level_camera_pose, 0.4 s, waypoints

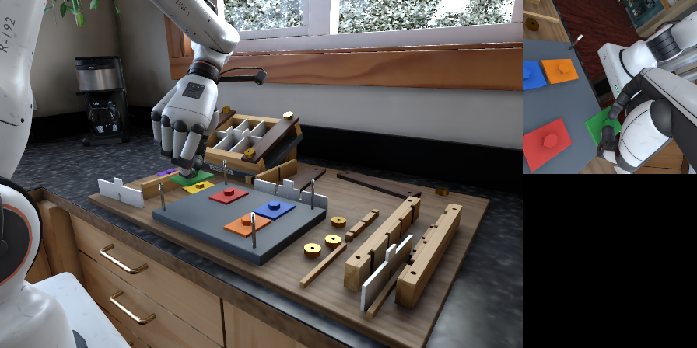R -150 228 664, -22 98 4, -14 1 -99, 5, tips 24 47 155, 25 83 157, 9 64 89, -14 60 80, -31 59 72. Base. Camera 334, -1 33 94, 100 3 0
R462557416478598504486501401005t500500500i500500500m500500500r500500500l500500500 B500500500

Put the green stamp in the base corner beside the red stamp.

R466568413480598503484500401000t501515493i503485492l501500500
